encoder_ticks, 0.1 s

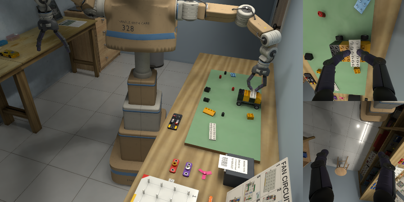R joints -37 147 45 85 -84 42 37, 404 -369 404, 0 0 -100, 0 100 0, 126, tips 0 -74 146, 0 74 147. L joints 95 91 -117 64 -72 14 -40, 185 676 119, -2 -9 -100, 25 96 -9, 15, tips 0 16 146, 0 -15 146. Torso joints 587. Base. Camera 1495 220 892, -82 -9 -57, -11 99 0
1623,3717,2554,3021,1097,2526,2471,126,0,-74,146,0,74,147,3125,3080,713,2774,1228,2209,1591,15,0,16,146,0,-15,146,587,0,0,2048

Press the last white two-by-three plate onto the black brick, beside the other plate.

1624,3716,2555,3023,1097,2525,2472,126,0,-74,146,0,74,147,3124,3121,730,2758,1211,2200,1547,18,0,17,146,0,-17,147,587,0,0,2048
